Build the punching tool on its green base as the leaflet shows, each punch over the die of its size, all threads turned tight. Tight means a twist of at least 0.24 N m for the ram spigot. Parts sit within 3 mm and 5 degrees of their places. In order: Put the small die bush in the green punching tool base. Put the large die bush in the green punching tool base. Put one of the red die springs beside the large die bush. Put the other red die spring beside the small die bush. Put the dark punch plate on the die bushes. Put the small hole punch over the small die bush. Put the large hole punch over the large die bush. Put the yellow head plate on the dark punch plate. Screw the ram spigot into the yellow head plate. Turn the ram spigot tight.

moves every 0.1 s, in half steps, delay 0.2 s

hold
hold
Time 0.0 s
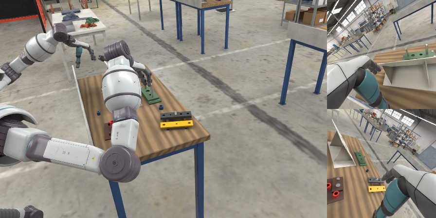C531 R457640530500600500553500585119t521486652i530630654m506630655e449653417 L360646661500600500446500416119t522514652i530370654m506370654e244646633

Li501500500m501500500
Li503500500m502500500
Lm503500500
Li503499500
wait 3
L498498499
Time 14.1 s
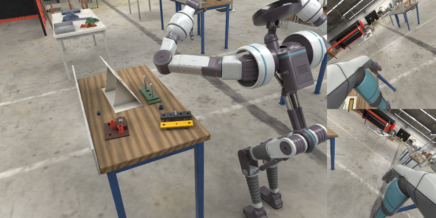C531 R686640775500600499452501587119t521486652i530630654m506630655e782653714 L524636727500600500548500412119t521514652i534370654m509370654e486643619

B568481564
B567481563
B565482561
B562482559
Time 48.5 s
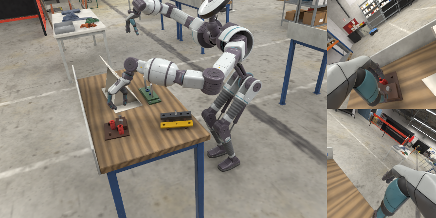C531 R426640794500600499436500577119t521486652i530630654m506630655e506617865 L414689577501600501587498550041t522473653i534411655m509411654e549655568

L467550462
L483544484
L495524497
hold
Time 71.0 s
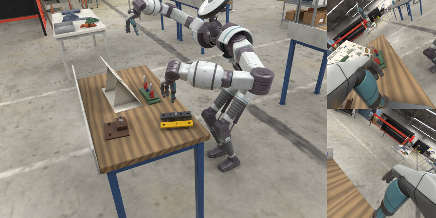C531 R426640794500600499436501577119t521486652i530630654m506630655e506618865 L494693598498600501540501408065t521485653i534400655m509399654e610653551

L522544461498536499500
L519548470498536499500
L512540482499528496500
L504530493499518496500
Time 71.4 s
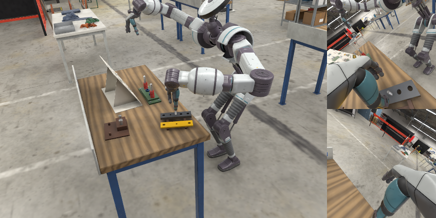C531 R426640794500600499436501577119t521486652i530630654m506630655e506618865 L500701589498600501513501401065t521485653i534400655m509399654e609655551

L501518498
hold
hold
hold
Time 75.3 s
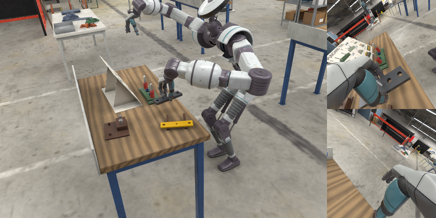C531 R426640794500600499436501577119t521486652i530630654m506630655e506617865 L488691609500600499559499419046t522475653i533408655m509409654e606652551

L466474563501462504500e467494501
L464472564501462504500e457492503
L464472564501462502500e449492504
L466472563501462502500t502468491e445490505
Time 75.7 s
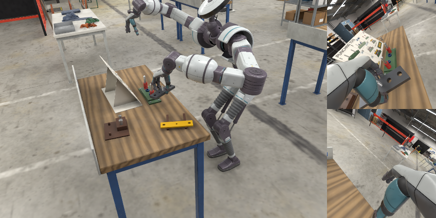C531 R426640794500600499436501577119t521486652i530630654m506630655e506617865 L481687622500600499580500440046t522475653i533408655m509409654e598651551

L466474565501462502500e434490510
L464472566501462502500e428488511
L464472564499462502500e421486516
L466474563498462501500e411486523
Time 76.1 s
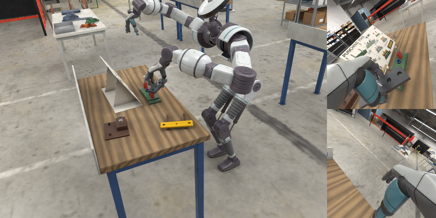C531 R426640794500600499436501577119t521486652i530630654m506630655e506617865 L472682638500600500595500468046t521475653i533408655m509408654e584649554

L466472565498462501500e409484525
L466474563498462501500e403482533
L464472564499462502500e401478540
L464480566500462500500e399480547
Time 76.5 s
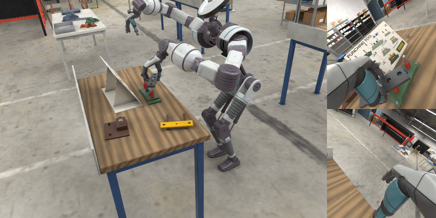C531 R426640794500600499436500577119t521486652i530630654m506630655e506617865 L466678650500600500600500493046t521474653i533408655m509408654e565646560

L464486566500462500500e397480555
L468502559498462501500e409490552
L473516551498466501500e421498551
L484522531498474501500e448504535
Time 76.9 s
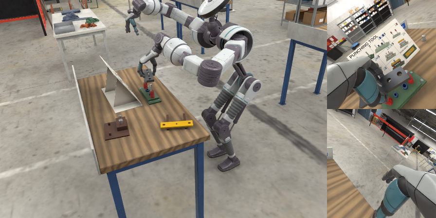C531 R426640794500600499436501577119t521486652i530630654m506630655e506617865 L459677663500600501598500522046t521475653i533408655m509408654e544643571

L495520514498482501500e470508521
L501508502e490504507
L502498499e497498503
Le500498500
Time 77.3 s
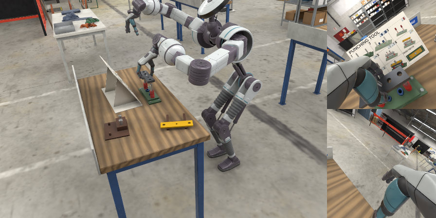C531 R425640794500600499436501577119t521486652i530630654m506630655e506617865 L456682668500600500593500536046t521475653i533408655m509408654e537645576

hold
hold
hold
hold
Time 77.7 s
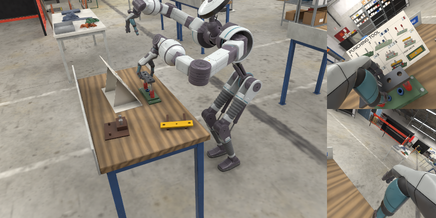C531 R426640794500600499436501577119t521486652i530630654m506630655e506617865 L456683668500600500594500535046t521475653i533408655m509408654e537645576

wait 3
L502494501
L502500501
L502504501e500502500
L502504501t501468491i499517496e500500500
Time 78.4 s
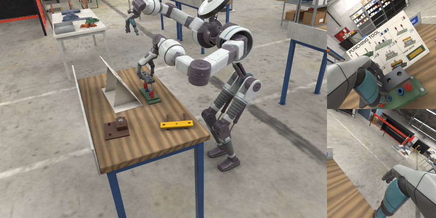C531 R426640794500600499436501577119t521486652i530630654m506630655e506617865 L456683668500600500594500535046t521475653i533408655m509408654e537645576

L502502501e500500500
L502502501e503502497
L500504500e503502497
L500504500e500502500
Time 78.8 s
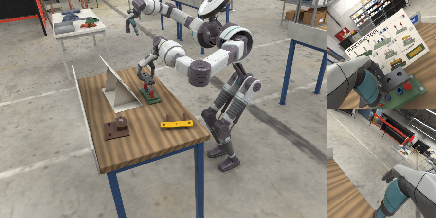C531 R426640794500600499436501577119t521486652i530630654m506630655e506617865 L457686668500600500594500535046t520475653i534409655m509408654e537646576

L502504499e501504498
L502500499e500500500
Le503498497
hold
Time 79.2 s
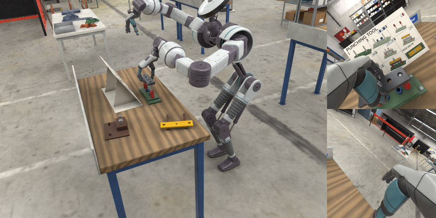C531 R426640794500600499436501577119t521486652i530630654m506630655e506617865 L457687668500600500594500535046t521475653i534409655m509408654e537647576

hold
L502510501
L501526502
L502536501
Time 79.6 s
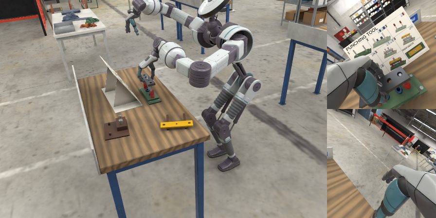C531 R426640794500600499436501577119t521486652i530630654m506630655e506617865 L457689668500600500593500536046t521475653i534409655m509408654e537648576

L502534499e507518494
L502528501e503514497
L502520501e503510497
L502506501e500502500
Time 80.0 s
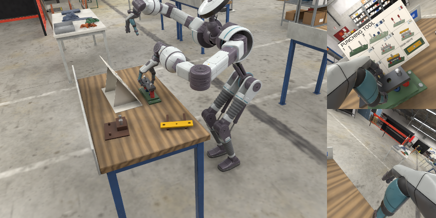C531 R426640794500600499436501577119t521486652i530630654m506630655e506617865 L457699668500600500593500536046t521474653i534408655m509408655e538653576

Le501498498
hold
hold
L500502500t502476495i499513498m500512497
Lt500492499i500504499m500504499
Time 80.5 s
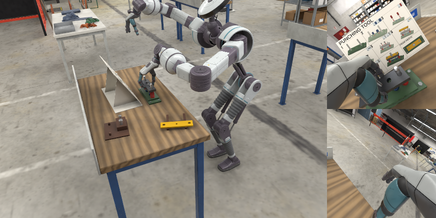C531 R426640794500600499436501577119t521486652i530630654m506630655e506617865 L457699668500600500593500536046t521474653i534408655m509408655e538654576

Lt500501500i500499500m500499500
hold
Li500499500m500499500
L502496501t500500499i500499500m500499500
L502478501t500502500i500497500m500497500
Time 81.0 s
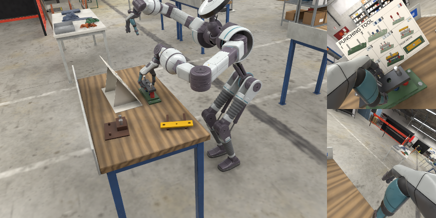C531 R426640794500600499436501577119t521486652i530630654m506630655e506617865 L457699668500600500593500535050t521477653i534407655m509406655e538654576

L501458498t500503500i500497500m500497500e499474498
L504434484e511460489
L513424463t501498501i500502500m500503500e529458477
L523442433t501494501i500507500m500507500e559472459
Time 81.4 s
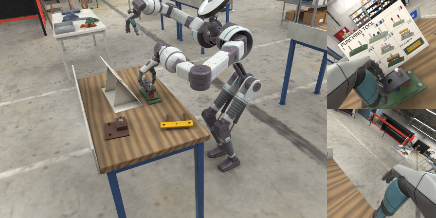C531 R426640794500600499436501577119t521486652i530630654m506630655e506617865 L457691667500600500594500535055t521479653i534403655m509403655e538649575

L531474409t501491500i500510500m500510500e583488448
L527496395t500489500i500511500m500511500e595502447
L515512390t500499500i500501500m500501500e596512451
L495520391t500492498i499504499m500504498e583512463
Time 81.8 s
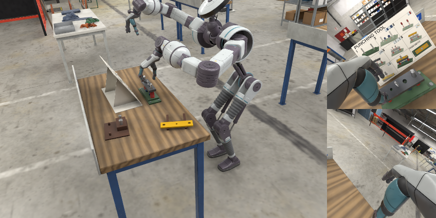C531 R426640794500600499436501577119t521486652i530630654m506630655e506617865 L462683652500600500594500535041t522472654i534411655m509411655e554645565

L473520395t500500499i500502500m500502500e563510474
L456518400t500496500i500505500m500505500e541508484
L447520405i500504501m500504501e523510492
L438518409500500500500t501491498i499505498m500504498e506510498
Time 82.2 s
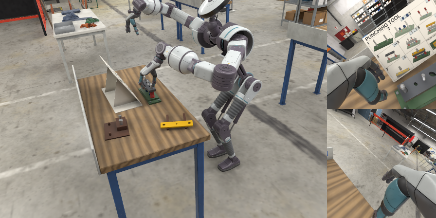C531 R426640794500600499436501577119t521486652i530630654m506630655e506617865 L459687629500600500594500535030t522467652i534416655m509416654e568648558

L432518411t500501500i500502500m500501500e498508501
L428516414t500501500e485508506
L426518419t499503501e479506508
L422516422
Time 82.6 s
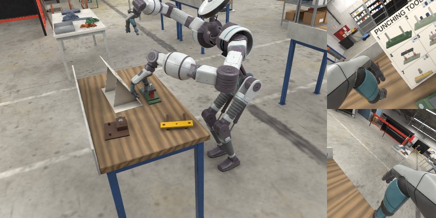C531 R426640794500600499436501577119t521486652i530630654m506630655e506617865 L445690609501600500594499535023t522463652i533420654m509419654e568649559

L422516422
L425516423
L430516428
L445512445e469500515
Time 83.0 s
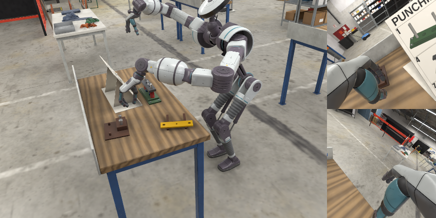C531 R426640794500600499436501577119t521486652i530630654m506630655e506617865 L428694592501600501594498535025t521465653i534420655m509419655e560651562

L463506465
L483500484
L495500497
hold
